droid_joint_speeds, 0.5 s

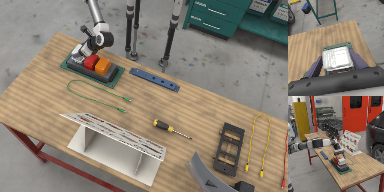R joints 68 107 -106 106 -109 105 137, 673 -302 116, -15 -70 -70, -98 20 0, 75. Torso joints 671. Base. Camera 1457 122 1106, -52 -4 -86, -20 98 8

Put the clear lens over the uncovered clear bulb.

[-0.02, 0.03, -0.07, -0.01, 0.02, -0.06, 0.03, 0.34, -0.002, 0.000, 0.000, 0.000]
